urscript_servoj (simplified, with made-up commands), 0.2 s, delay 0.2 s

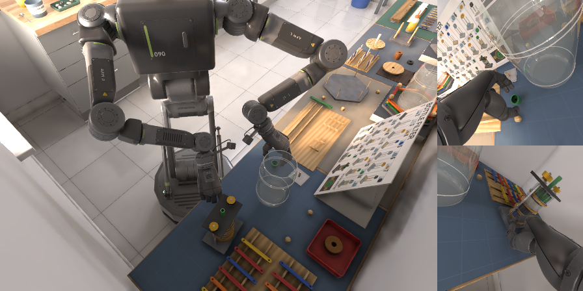R joints 67 -1 -116 83 -165 71 -71, 436 107 10, 20 3 -98, 97 14 20, 0, tips 32 78 95, 29 110 121, 6 40 64, -10 37 59, -22 37 54. L joints 51 66 -94 127 23 -95 132, 312 340 55, 0 0 -100, -52 -85 0, 42, tips 15 -18 125, 24 -75 125, 6 -75 125, -9 -40 66, -21 -39 59. Torso joints 378. Base. Camera 865 92 893, -61 4 -79, 9 100 -2
right: servoj([1.1612, -0.0210, -2.0278, 1.4562, -2.8859, 1.2405, -1.2421])
right: rq_move(255)
right: set_thumb([0.032, 0.078, 0.095])
right: set_index([0.029, 0.110, 0.121])
right: set_middle([0.006, 0.040, 0.064])
right: set_ring([-0.010, 0.037, 0.059])
right: set_little([-0.022, 0.037, 0.054])
left: servoj([0.8965, 1.1469, -1.6344, 2.2237, 0.4058, -1.6523, 2.2961])
left: rq_move(144)
left: set_thumb([0.015, -0.018, 0.125])
left: set_index([0.024, -0.075, 0.125])
left: set_middle([0.006, -0.075, 0.125])
left: set_ring([-0.009, -0.040, 0.066])
left: set_little([-0.021, -0.039, 0.059])
set_torso([0.378])
set_base([0.000, 0.000, 0.0000])

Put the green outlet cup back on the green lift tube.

right: servoj([1.1603, -0.0221, -2.0261, 1.4475, -2.8586, 1.2298, -1.2592])
right: set_thumb([0.032, 0.078, 0.094])
right: set_index([0.027, 0.101, 0.124])
right: set_middle([0.005, 0.040, 0.065])
right: set_ring([-0.010, 0.038, 0.059])
right: set_little([-0.022, 0.038, 0.055])
left: servoj([0.8920, 1.1510, -1.6663, 2.1936, 0.3835, -1.6102, 2.3087])
left: rq_move(145)
set_torso([0.377])
